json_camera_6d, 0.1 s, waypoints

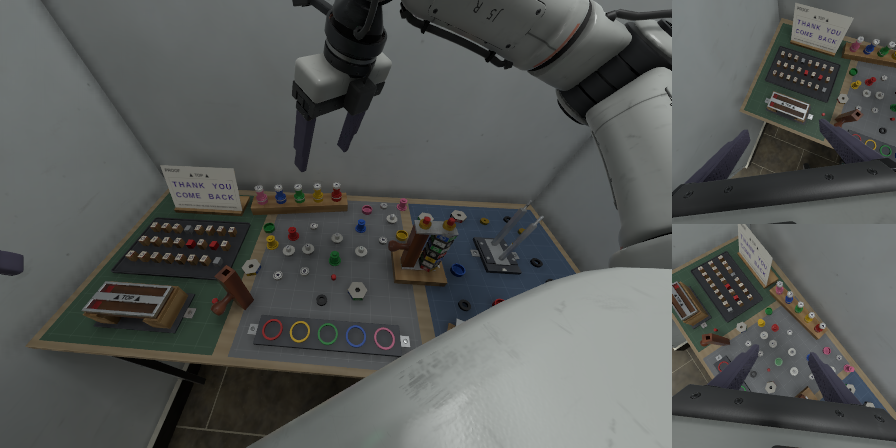R -23 -134 421, -24 41 88, 76 -49 43, 92. L -442 67 238, -16 37 92, 91 -32 28, 128. Base. Head -25 48. Camera 1360, 0 -67 -74
{"right": {"position": [-0.023, -0.134, 0.421], "rotation": [-0.611, -0.767, 0.195, 0.756, -0.492, 0.432], "gripper": 0.092}, "left": {"position": [-0.442, 0.067, 0.238], "rotation": [-0.393, -0.874, 0.286, 0.906, -0.315, 0.282], "gripper": 0.128}, "base": [0.000, 0.000, 0.000], "head": [-0.438, 0.837]}

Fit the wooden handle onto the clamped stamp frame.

{"right": {"position": [-0.065, -0.090, 0.426], "rotation": [-0.853, -0.521, -0.030, 0.395, -0.681, 0.616], "gripper": 0.040}, "left": {"position": [-0.442, 0.067, 0.238], "rotation": [-0.388, -0.875, 0.288, 0.909, -0.311, 0.279], "gripper": 0.128}, "base": [0.001, 0.000, 0.000], "head": [-0.437, 0.837]}
